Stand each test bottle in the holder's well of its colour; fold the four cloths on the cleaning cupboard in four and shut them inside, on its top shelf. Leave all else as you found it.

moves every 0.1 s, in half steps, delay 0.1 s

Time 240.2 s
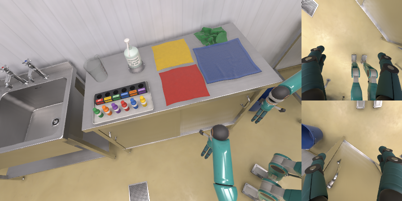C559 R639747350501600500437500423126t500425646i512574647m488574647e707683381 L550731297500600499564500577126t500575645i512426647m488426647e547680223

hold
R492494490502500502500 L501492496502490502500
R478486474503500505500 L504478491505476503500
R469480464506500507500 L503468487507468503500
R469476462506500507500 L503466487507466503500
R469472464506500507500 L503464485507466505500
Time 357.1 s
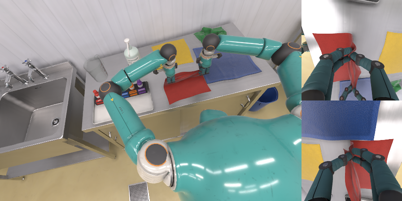C559 R547678394497599516518517403000t500493643i512508644m488508644e619631362 L499672380497598517483483597000t500505642i512493645m488491646e438620330

hold
R502500491506500501500 L503504485504504501500
R504502483511500502500 L506508470511510504500
R505504476513500503500 L506512464511512506500
R505506476513500503500 L507512466511512506500
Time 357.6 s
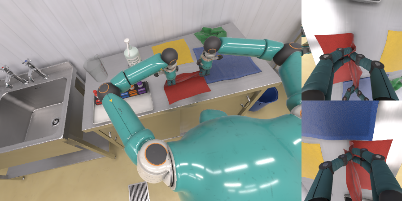C559 R547678391496598522518522404000t500493643i512508644m488508644e621631361 L500673376496597522487477597000t500505642i512493645m488491646e436620329

R505508478511500502500 L508514470511512506500
R504508481511500502500 L506516472511512506500
R504508481513500501500 L504518472510512506500t500483490
R505510478513500503500 L504518472510512506500
R505510478513500503500 L505520474510512506500
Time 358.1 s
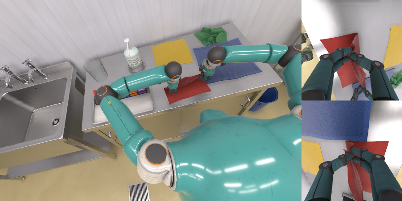C559 R548680386494594533517534407000t500493643i512508644m488508644e625633360 L502677368494594533500467594000t500505642i512493645m488491646e434622327

R506512480513500503500 L505522474508512507500m500518491
R506516480513500501500 L505524476508512508500
R506518480515500501500 L505526478508514508500
R504520481515500503500 L506530480508514508500
R504520483513500503500 L504528481508512507500
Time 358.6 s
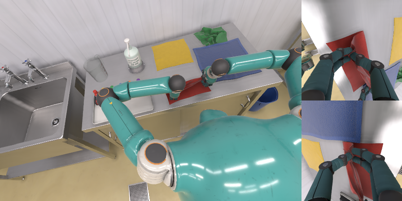C559 R550684380492589545517546413000t500493643i512508644m488508644e629636358 L503683362492591541514460591000t500505642i512493645m488491646e433625326

R504512489 L501518487505508503500
hold
R500502500500500500500
hold
hold
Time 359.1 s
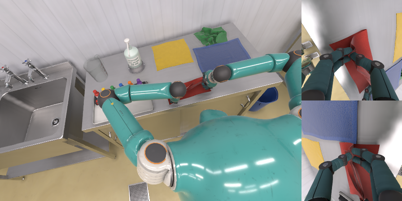C559 R550686379491587549516550415000t500493643i512508644m488508644e630638357 L503686360492589545519457588000t500505642i512493645m488491646e433628326

hold
R500498500t500516491i500488495m500488495 Lt500486493i500513494m500514493
Rt500501498i500500499m500500499 Lt500501499i500499499m500501498
Rt500484502i500515502m500515502 L500498500t500518503i500485501m500486500
R500498500498500500500t500478502i500520502m500519502 Lt500524504i500479502m500481501
Rt500478503i500519502m500519502 L500498502498500500500t500524503i500480501m500481501
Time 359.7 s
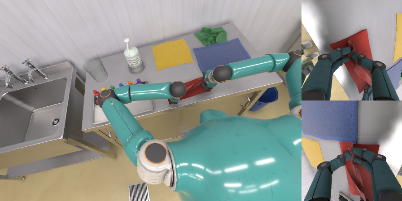C559 R550686379491587549516550415011t500486643i512514645m488514645e630638357 L503686360492589545519457589010t500513643i512487645m488486645e433628326

Rt500488501i500510501m500510501 Lt500512502i500489501m500490501
Rt500496500 Lt500504500i500496500
R500498500498500498500 L500498498498500500500
Rt500501500
hold
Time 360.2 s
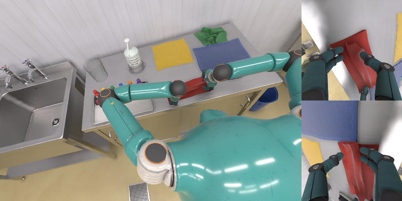C559 R550685379491588548516548414040t500471645i512528647m488528647e630638357 L503685360492590543519459589040t500529645i512472647m488472647e433627326

R500498500498500500500 L500500502
L500498502498498500500
R500498502
hold
hold
hold
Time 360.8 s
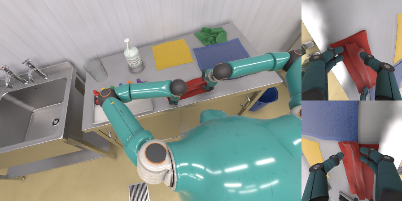C559 R550685379491588547516548414040t500471645i512528647m488528647e630638357 L503685360491590542518460590040t500529645i512472647m488472647e434627327

R498486500491502498500 L502486500493496495500
R498472500485502497500 L502472500486494493500
R498468502483500498500 L500468500486492493500
R500476502483500496500t500504500i500496500m500495500 L498474500486490493500t500496500i500504500m500504500
R500482502483500496500t500511500i500488500m500488500 L499480504486490493500t500489500i500512500m500512500
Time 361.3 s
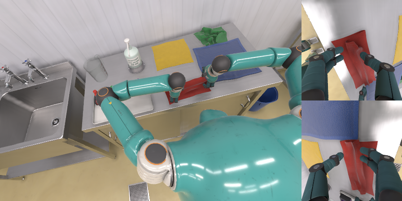C559 R550680379493593537516538409039t500471645i512528647m488528647e628634358 L504680360494594534512467594040t500529645i512472647m488472647e433624326

R497488505483500498500t500511500i500488500m500488500 L499488506487490495500t500489500i500512500m500512500
R495490507483500498500t500503499i500497499m500497499 L498492509487488495500t500498499i500502499m500502499
R496492509485500497500t500511496i500491497m500491497 L497492513487488495500t500489496i500508497m500509497
R497492513485500497500t500502499i500498499m500497499 L496492519487488495500t500499500i500501500m500502500
R495494515485500497500t500510497i500491498m500491498 L495492524487488497500t500490497i500509498m500509498
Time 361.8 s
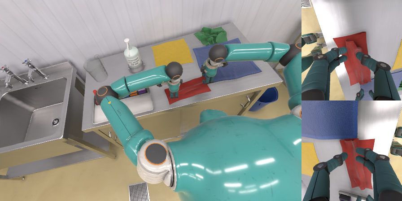C559 R549677380496597523517523404014t500484643i512516645m488516645e626631360 L503677362496598520500480598016t500517643i512483645m488484645e434622327

R491494516485500497500t500515494i500487496m500487496 L491494526487490497500t500485494i500513496m500513496e508490507
R490496519485500497500t500498502i500501501m500502501 L492496530487490495500t500501502i500500501m500500501
R491496523485500497500t500498502i500501501m500501501 L491496533487488495500t500501502i500500501m500501501
R491496523485500497500t500490505i500508503m500508503 L492496537487488497500t500509505i500493503m500493503
R489496525485500495500 L491498541487488497500t500505502
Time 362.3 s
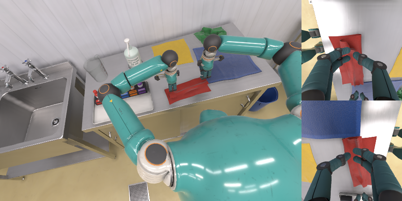C559 R547676385498600508518508402005t500489643i512511645m488511645e620630362 L501676370498600507489493599006t500512644i512489645m488489645e436621329

R489500525485500497500 L490500539489488494500
R493500516 L491500524493494497500
R499500504498500498500 L496500509498498500500
hold
hold
